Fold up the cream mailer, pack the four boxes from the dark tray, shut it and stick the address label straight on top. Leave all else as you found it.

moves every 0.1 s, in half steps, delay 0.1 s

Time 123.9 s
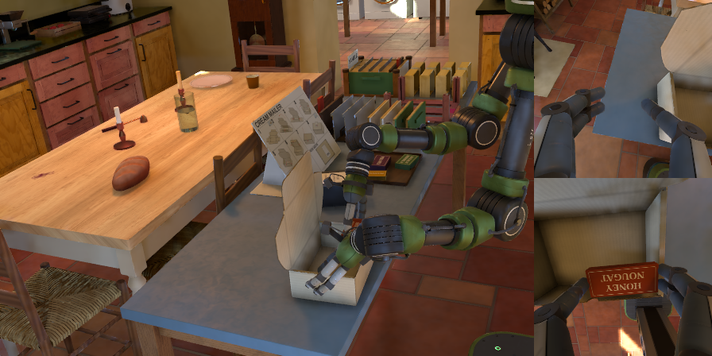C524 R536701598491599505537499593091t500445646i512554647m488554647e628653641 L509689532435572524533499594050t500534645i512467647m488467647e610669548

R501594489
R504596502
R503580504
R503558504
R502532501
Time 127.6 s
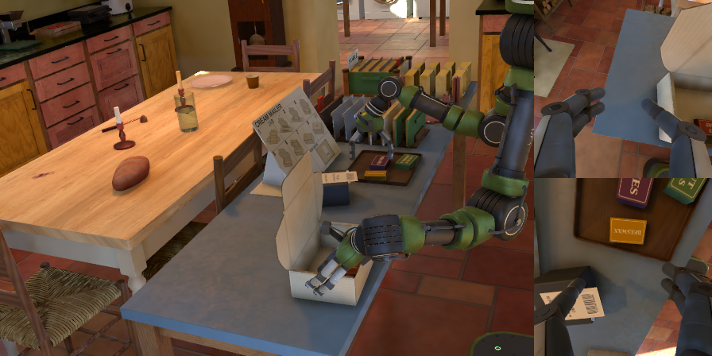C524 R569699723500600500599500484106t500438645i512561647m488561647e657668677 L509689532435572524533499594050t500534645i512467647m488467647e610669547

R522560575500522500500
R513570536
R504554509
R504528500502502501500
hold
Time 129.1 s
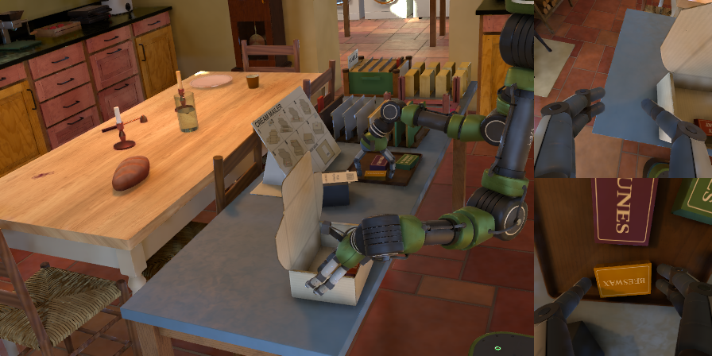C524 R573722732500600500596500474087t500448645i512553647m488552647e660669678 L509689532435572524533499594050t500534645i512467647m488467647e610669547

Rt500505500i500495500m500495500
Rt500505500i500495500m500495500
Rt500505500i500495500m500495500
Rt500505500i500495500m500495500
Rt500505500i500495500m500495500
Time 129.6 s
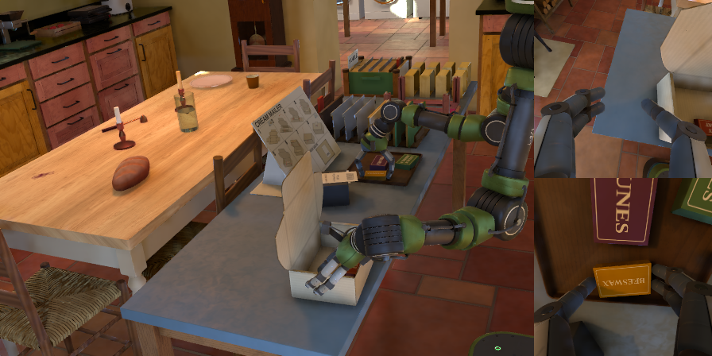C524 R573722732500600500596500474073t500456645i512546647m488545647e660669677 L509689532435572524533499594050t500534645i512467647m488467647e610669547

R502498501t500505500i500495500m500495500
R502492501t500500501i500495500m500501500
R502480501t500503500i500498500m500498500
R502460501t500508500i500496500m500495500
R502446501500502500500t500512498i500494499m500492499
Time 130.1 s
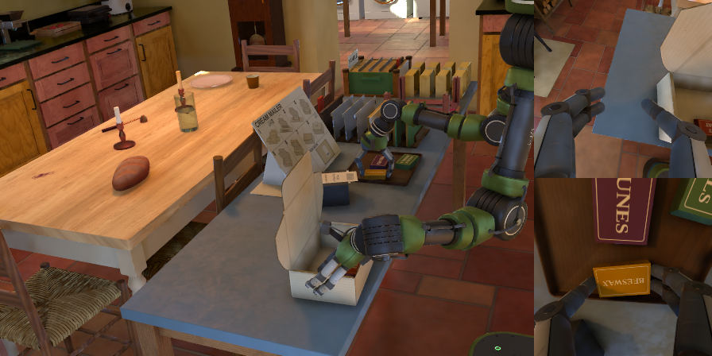C524 R573719732500600500596500474069t500457646i512544647m488544647e660669678 L509689532435572524533499594050t500534645i512467647m488467647e610669547

R502454501i500493499
Rt500511498i500491499m500491499
Rt500510499
Rm500490500
hold
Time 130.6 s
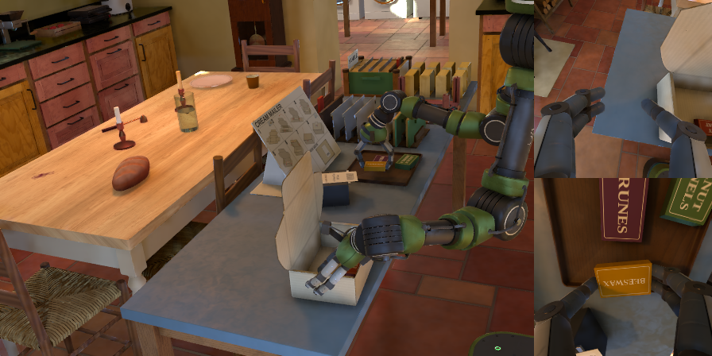C524 R572714732500600500596500473067t500459645i512544646m488543646e659669678 L509689532435572524533499594050t500534645i512467647m488467647e610669547

R503494499
R503468499
R501438494500498500500
R491418466500488500500
R482418430500478500500
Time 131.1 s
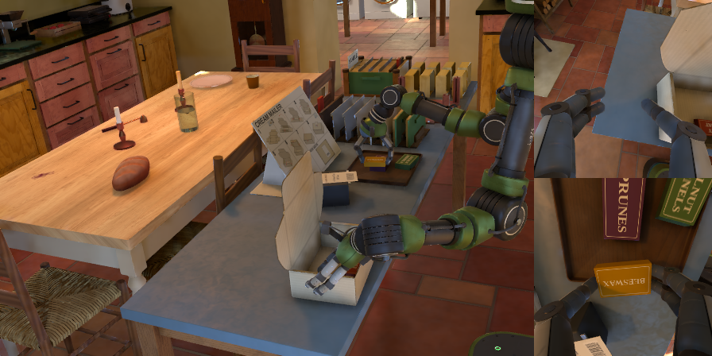C524 R572706731500600500597500475067t500459645i512544646m488543647e659669678 L509689532435572524533500594050t500534645i512467647m488467647e610669547

R472442389500466500500
R465470363500458500500
R462492347498454499500
R462498343498452499500
R460500342497452501500
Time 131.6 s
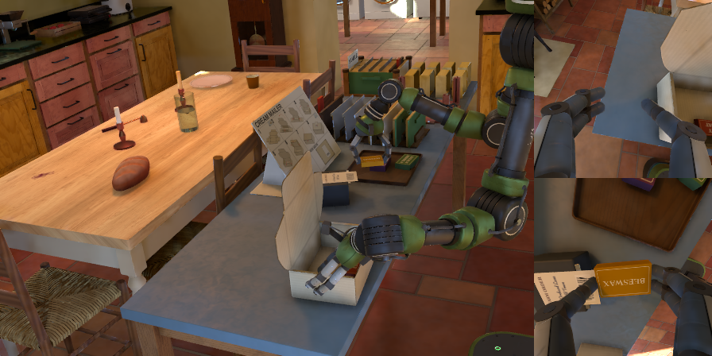C524 R564698702501600501600499504067t500459645i512544646m488543647e658669672 L509689532435572524533499594050t500534645i512467647m488467647e610669547

R459500344497452501500
R459500344497452501500
R461498345499452502500
R461498345499452502500
R462498343497452501500
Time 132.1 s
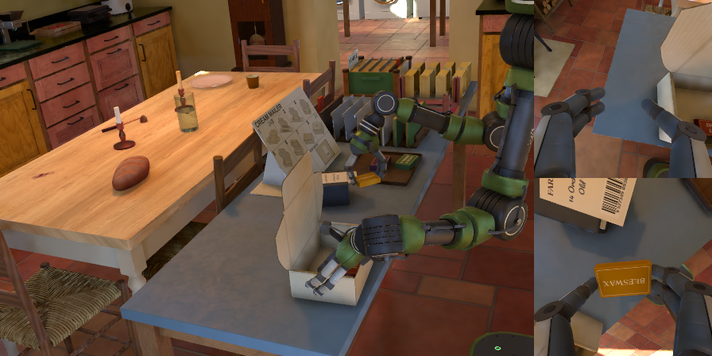C524 R555699668500600501592499540067t500459645i512543646m488543647e653668666 L509689532435572523533499594050t500534645i512467647m488467647e610669547

R459498344498452499500
R461500345498452499500
R459498344497452501500
R461498345497452501500
R462498343497452501500
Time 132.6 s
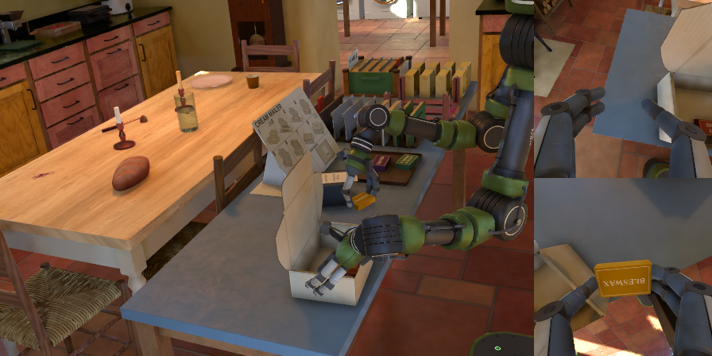C524 R545699634501600501571499570067t500459645i512543646m488543647e641664657 L509689532435572523533500594050t500534645i512467647m488467647e610669547

R461498345499452502500
R459498344499452502500
R461500349499454502500
R469522376497462501500
R479548410497472501500
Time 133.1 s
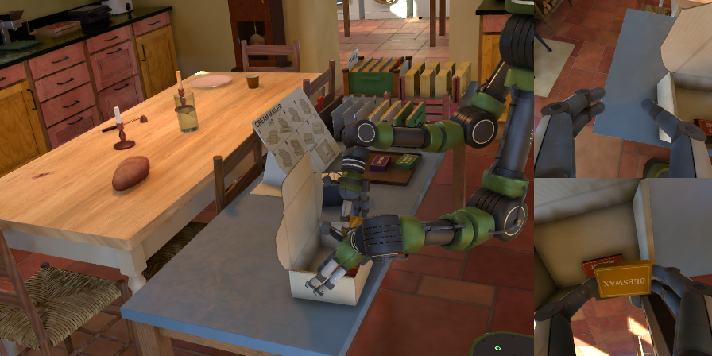C524 R536700601500600501543499590067t500459645i512543646m488543647e626652644 L509689532435572523533499594050t500534645i512467647m488467647e610669547

R489576452497484501500
R497588480
R501580498
R503562504
R501534503
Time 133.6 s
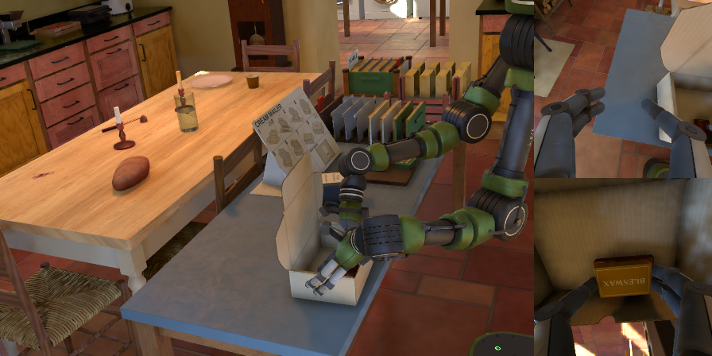C524 R535716594500600500536500593067t500459645i512543646m488543647e622648640 L509689532435572524533500594050t500534645i512467647m488467647e610669548

hold
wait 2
R504498502
hold
Rt500505500i500496500m500495500
R502496501t500499500i500500501m500500501
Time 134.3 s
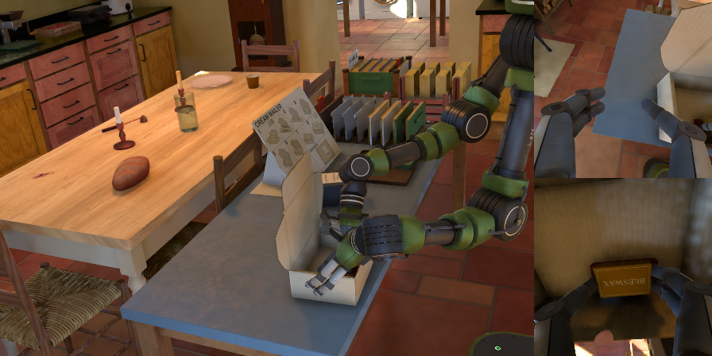C524 R535718594500600500537500593068t500459645i512544646m488543647e621648640 L509689532435572524533499594050t500534645i512467647m488467647e610669548

R502480501t500499500i500502500m500502500
R502450501t500498500i500503500m500503500
R504420505t500497500i500504500m500503500
R507394513t500490500i500507500m500507500
R516402544502500501500t500483500i500514500m500515500
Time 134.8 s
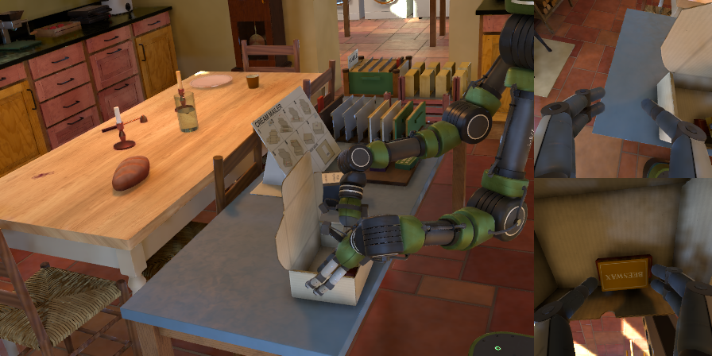C524 R535707595500600500537500593078t500453645i512549647m488548647e623649641 L509689532435572524533499594050t500534645i512467647m488467647e610669548

R527434591503500504500t500478500i500521500m500521499
R539468630503500504500i500515500m500515499
R545490652502502505500t500491500
R547496657503502506500
R548500655503502506500
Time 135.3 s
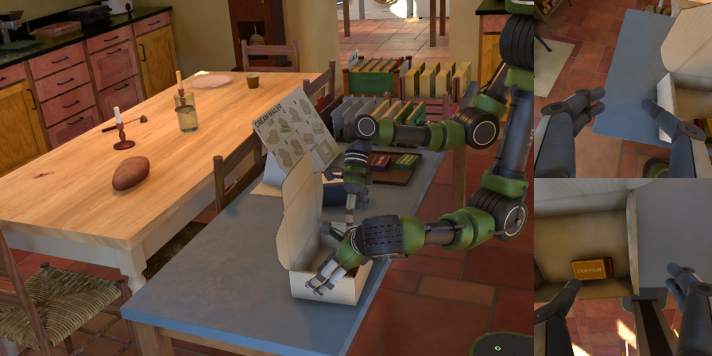C524 R542698621496600501537501593119t500431645i512568647m488567647e634660653 L509689532435572524533499594050t500534645i512467647m488467647e610669547

R548498655504500505500
R548500655504500505500
R547500657504500505500
R546500654503502506500
R545498656503502506500
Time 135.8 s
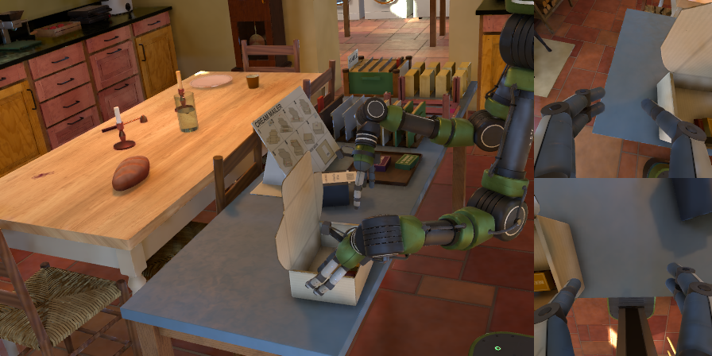C524 R552698654491600503538500593119t500431646i512568647m488567647e646666664 L509689532435572524533499594050t500534645i512467647m488467647e610669547

R546498654503502506500
R546498654504500505500
R546500654504500505500
R545498656503502506500
R546498654503502506500
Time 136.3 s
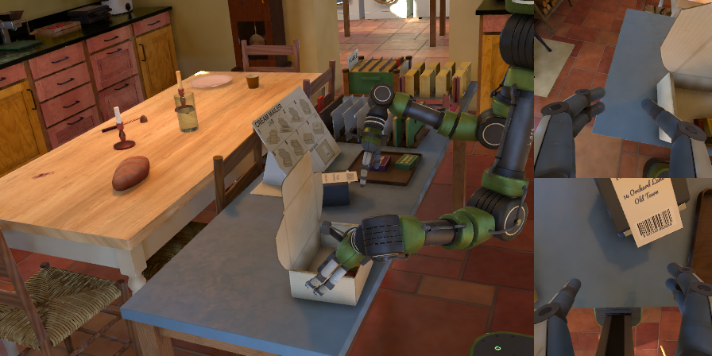C524 R561698688486599505538500592119t500431646i512568647m488567647e653668673 L509689532435572524533499594050t500534645i512467647m488467647e610669547

R548498655503502506500
R546498654503502506500
R545498656504502505500
R546498654504502505500
R546498654504500505500
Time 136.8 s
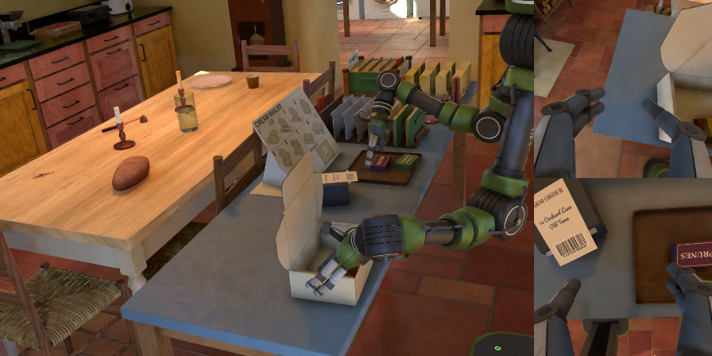C524 R571698722482598507540500592119t500431646i512568647m488567647e654666683 L509689532435572524533499594050t500534645i512467647m488467647e610669547

R546498654505500507500
R544508646
R542526632504502505500
R532548600503502504500
R520568557
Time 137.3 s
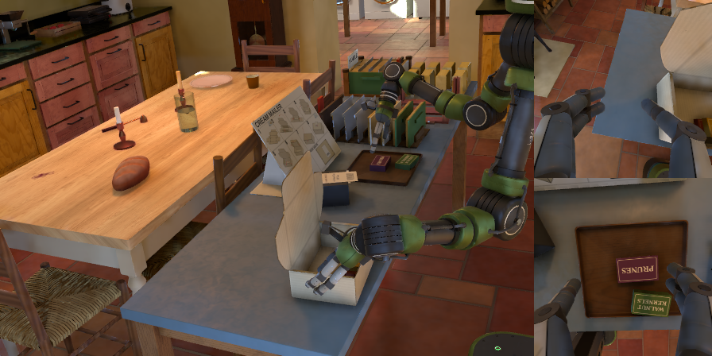C524 R580702752478597510540500592119t500431646i512568647m488568647e653662697 L509689532435572524533500594050t500534645i512467647m488467647e610669547

R509564522500500500500
R503540504
hold
hold
R503500499
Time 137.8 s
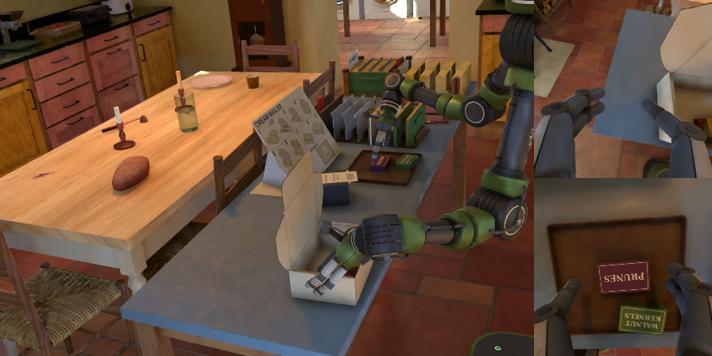C524 R580710755478597510540500592119t500431646i512568647m488568647e653661698 L509689532435572524533500594050t500534645i512467647m488467647e610669547

hold
R504510500t500505500i500496500m500495500
R506528497
R507548495500502500500t500505500i500496500m500495500
R506560497t500504500i500496500m500495500
R504554497t500504500m500495500
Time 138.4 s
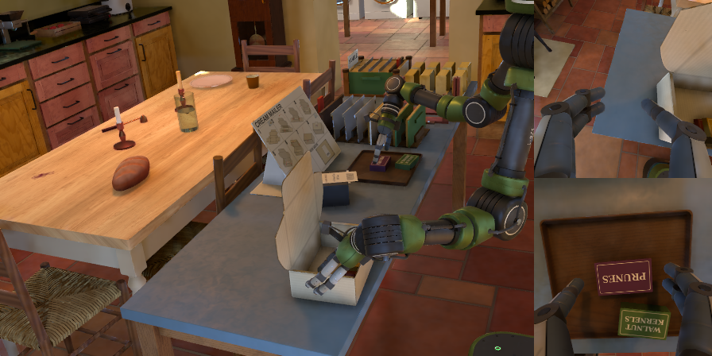C524 R581716755478597510540500591109t500437646i512563647m488562647e654662697 L509689532435572524533500594050t500534645i512467647m488467647e610669547

R503532499t500504500i500497500m500495500
Rt500504500i500497500m500495500
Rt500504500i500497500m500495500
Rt500504500i500496500m500495500
Rt500504500m500495500
